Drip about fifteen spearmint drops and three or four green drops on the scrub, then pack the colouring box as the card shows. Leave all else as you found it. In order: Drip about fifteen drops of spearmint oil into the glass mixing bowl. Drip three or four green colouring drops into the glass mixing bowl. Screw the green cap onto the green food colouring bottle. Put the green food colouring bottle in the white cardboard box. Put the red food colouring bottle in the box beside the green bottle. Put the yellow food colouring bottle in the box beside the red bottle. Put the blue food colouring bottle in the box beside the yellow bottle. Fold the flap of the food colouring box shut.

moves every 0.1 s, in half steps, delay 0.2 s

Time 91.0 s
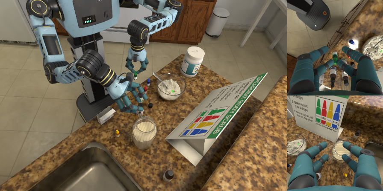C553 R503636341573564478471500404036t519474631i519526631m481526631r481474631e414649388 L501661411501600500599499483032t519524631i519476631m481490627r481511627e543616473

B501495496
B501495496
B501494496
B501495495
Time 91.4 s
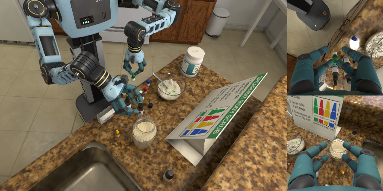C553 R500636339573564477470500405036t519474631i519526631m481526631r481474631e411649387 L498661408501600500598499482032t519524631i519476631m481490627r481511627e541616470

B501495496
B501496496
B501496496
B501496496
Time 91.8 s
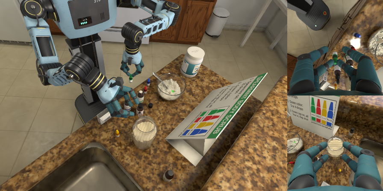C553 R496636336573564476469500405036t519474631i519526631m481526631r481474631e409649386 L496661405501600500598499481032t519524631i519476631m481490627r481511627e539616467

B501496497
B501496497
B501497497
B501497497
